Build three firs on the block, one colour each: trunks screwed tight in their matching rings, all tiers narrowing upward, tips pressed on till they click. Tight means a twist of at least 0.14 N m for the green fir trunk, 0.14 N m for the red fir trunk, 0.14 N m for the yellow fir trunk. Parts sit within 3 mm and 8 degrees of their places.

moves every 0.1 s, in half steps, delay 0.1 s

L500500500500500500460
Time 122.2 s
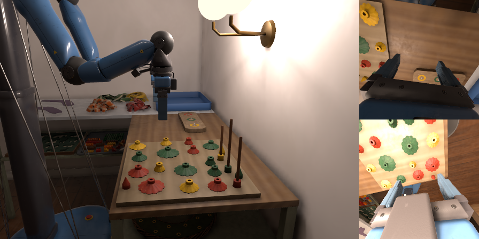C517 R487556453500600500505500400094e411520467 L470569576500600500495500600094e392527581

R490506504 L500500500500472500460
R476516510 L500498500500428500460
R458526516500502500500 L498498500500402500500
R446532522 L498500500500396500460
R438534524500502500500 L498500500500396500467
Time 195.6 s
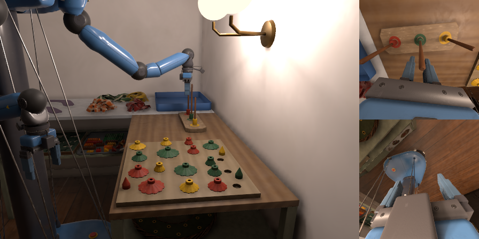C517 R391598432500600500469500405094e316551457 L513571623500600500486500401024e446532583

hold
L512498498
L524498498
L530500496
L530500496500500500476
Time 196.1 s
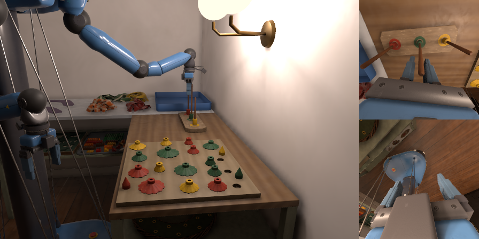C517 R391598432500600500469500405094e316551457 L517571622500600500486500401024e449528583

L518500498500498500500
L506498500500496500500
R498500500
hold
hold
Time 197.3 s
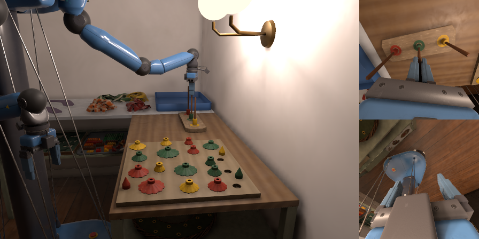C517 R391598432500600500469500405094e316550457 L520571622500600500455500410009e451526583

L498500500500608500500
L500500502500608500500
L500500502500608500500
L500500502500608500500
L500498502500608500500
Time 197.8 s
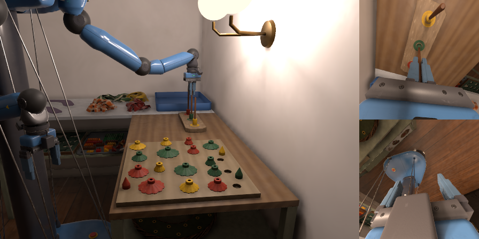C517 R390598432500600500469500405094e316550457 L520571622500600500400500492009e451526583

L500498502500610500500
L500498502500610500500
L500498502500608500500
L500498502500608500500
L500498500500608500500
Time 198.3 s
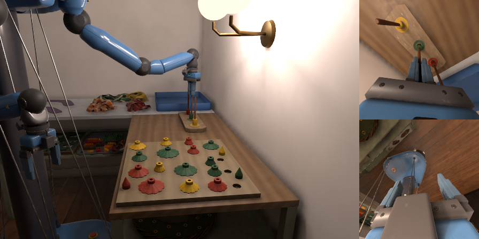C517 R390598432500600500469500405094e316550457 L519571622500600500443500582009e451526583

L500498500500608500500
L500498500500608500500
L500498500500610500500
L500498500500610500500
L500498500500608500500
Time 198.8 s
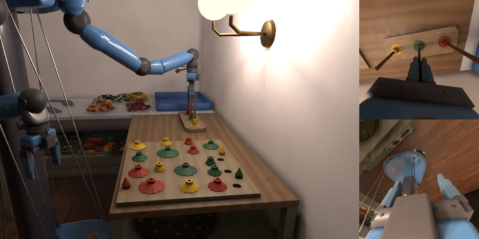C517 R391598432500600500469500405094e316550457 L519571622500600500542500591009e451526583

L500498500500608500500
L500498500500608500500
L500498500500608500500
L500498500500608500500
L500498498500608500500
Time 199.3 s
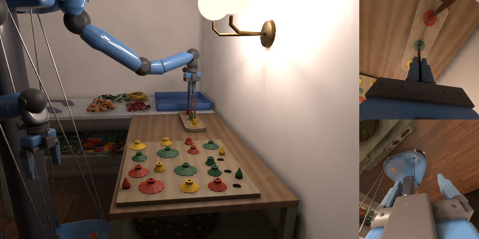C517 R391598432500600500469500405094e316550457 L520571622500600500599500511009e451526583

L500498498500602500515
L500498500500566500500
L500498500500526500500
hold
L498498500500490500500
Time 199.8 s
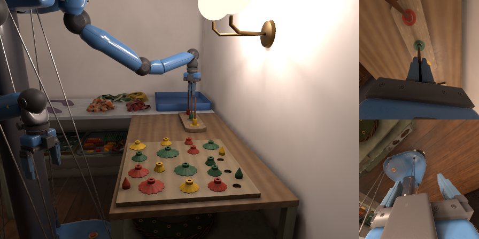C517 R391598432500600500469500405094e316550457 L520571622500600500592500461020e451526583

L498498500500450500500
L500500500500410500500
L500500500500394500500
L500500498500392500500
L500500498500392500500
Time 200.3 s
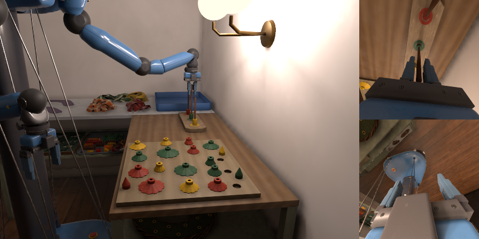C517 R391598432500600500469500405094e316550457 L520571622500600500593500537024e451526583

L500500500500392500500
L498500500500392500500
L498498500500392500500
L500498500500392500500
L500500500500392500500
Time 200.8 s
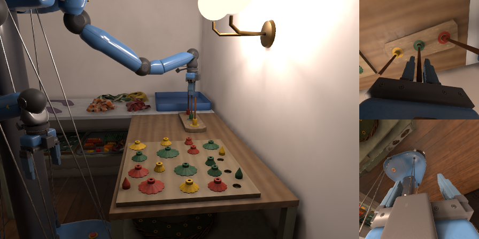C517 R391598432500600500469500405094e316550457 L520571622500600500516500599024e451526583

L500500500500392500500
L500500500500394500500
L500498500500394500500
L500500500500392500500
L500500500500392500500
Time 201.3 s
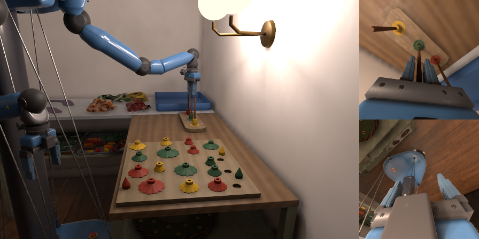C517 R391598432500600500469500405094e316550457 L520571622500600500424500565024e451526583

L500498500500392500500
L500498500500392500500
L498500500500392500500
L498500500500392498500
L500500500500392498500
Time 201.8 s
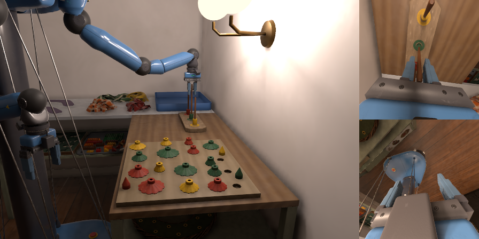C517 R391598432500600500469500405094e316550457 L519571622500600500405500468024e451526583

L500500500500392500500
L500498500500392500500
L500498500500392500500
L500500500500400500476
L500500500500436500500
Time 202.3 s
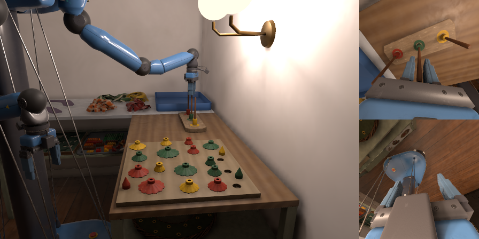C517 R391598432500600500469500405094e316550457 L520571622500600500476500403024e451526583

L500500500500472500500
hold
hold
hold
hold
L500498500500546500500
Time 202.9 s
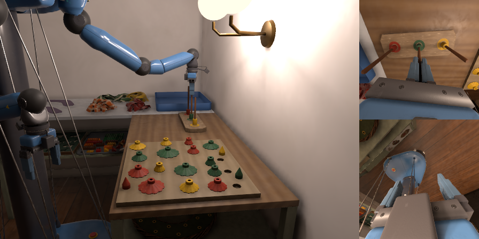C517 R390598432500600500469500405094e316550457 L520571622500600500489500401009e451526583

L500498500500592500500
L500498500500608500500
L500498500500608500500
L500498500500608500500
L500498500500608500500
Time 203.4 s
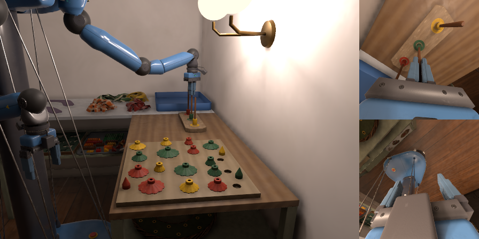C517 R391598432500600500469500405094e316550457 L520571622500600500412500453009e451526583

L500498500500608500500
L500498500500608500500
L500498500500610500500
L500498500500610500500
L500498500500608500500
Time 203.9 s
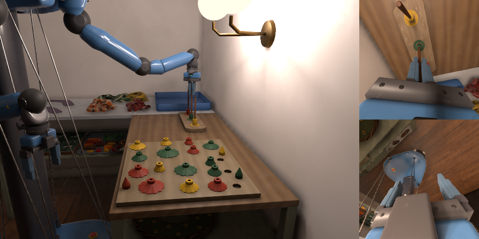C517 R391598432500600500469500405094e316550457 L520571622500600500415500552009e451526583

L500498500500608500500
L500498500500610500500
L500498500500608500500
L500498500500608500500
L500498500500608500500
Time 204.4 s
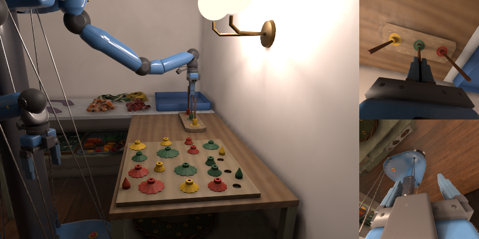C517 R391598432500600500469500405094e316550457 L520571622500600500501500600009e451526583

L500498500500608500500
L500498500500608500500
L500498500500608500500
L500498500500610500500
L500498500500610500500
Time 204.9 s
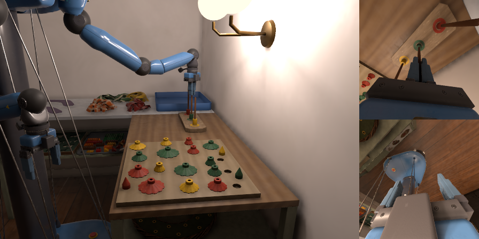C517 R391598432500600500469500405094e316550457 L520571622500600500587500550009e451526583

L500498500500608500500
L500498500500608500500
L500498500500602500515
L500498500500566500500
L500498500500526500500
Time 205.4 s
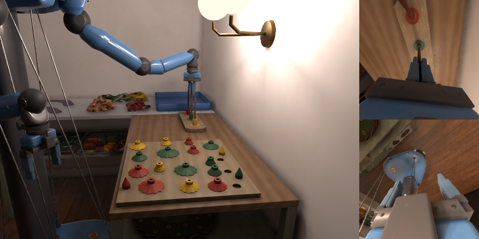C517 R391598432500600500469500405094e316550457 L520571622500600500593500463009e451526583

L500498500500504500500
L498498500500488500500
L498500500500450500500
L500500500500412500500
L500500500500396500500
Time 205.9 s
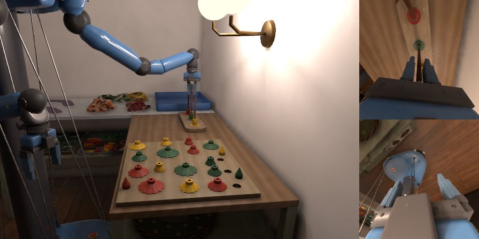C517 R391598432500600500469500405094e316550457 L520571622500600500600500496024e451526583

L500500500500392500500
L498500500500392500500
L498498500500392500500
L500498500500390500500
L500500500500392500500
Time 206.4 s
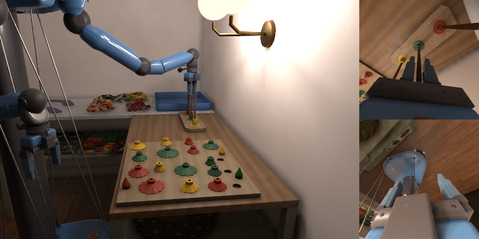C517 R391598432500600500469500405094e316550457 L520571622500600500555500584024e451526583

L500500498500392500500
L500500498500392500500
L500500500500392500500
L500500500500392500500
L500498500500392500500
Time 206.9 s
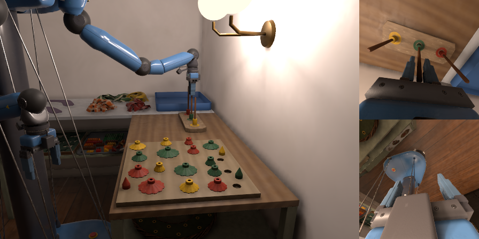C517 R391598432500600500469500405094e316550457 L520571622500600500456500590024e451526583

L500498500500392500500
L500500500500392500500
L498500500500392500500
L498498500500392500500
L500498500500392498500
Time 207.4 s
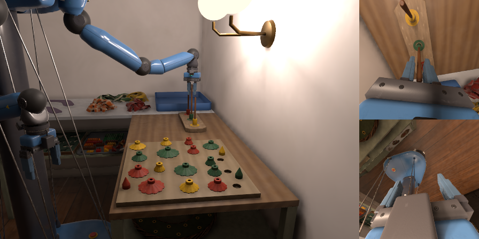C517 R391598432500600500469500405094e316550457 L519571622499600500400499509024e451526583

L500500500500392498500
L500500500500392500500
L500500500500392500500
L500500500500392500500
L500500500500392500500
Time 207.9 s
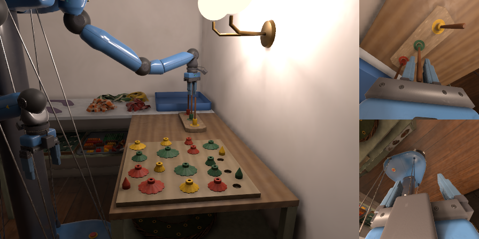C517 R391598432500600500469500405094e316550457 L520571622500600500441500419024e451526583

L500498500500400500476
L500498500500436500500
L500498500500474500500
hold
hold
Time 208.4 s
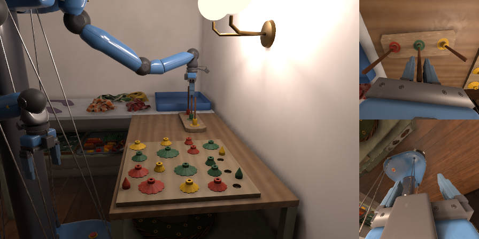C517 R391598432500600500469500405094e316550457 L520571622500600500488500401010e451526583

L500500500500500500500
hold
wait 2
L500500500500546500500
L500500500500592500500
L500500500500606500500
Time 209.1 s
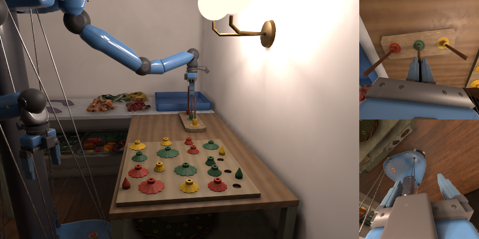C517 R390598432500600500469500405094e316550457 L520571622500600500465500406009e451526583

L500500500500608500500
L500500500500610500500
L500500500500610500500
L500500500500608500500
L500500500500608500500
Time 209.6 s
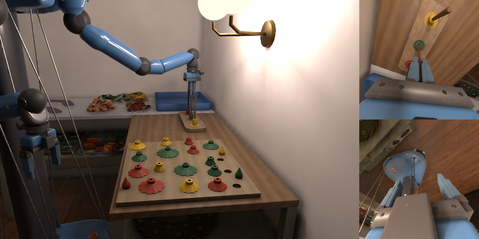C517 R390598432500600500469500405094e316550457 L520571622500600500402500482009e451526583

L500500500500608500500
L500500500500608500500
L500500500500610500500
L500500500500610500500
L500500500500608500500
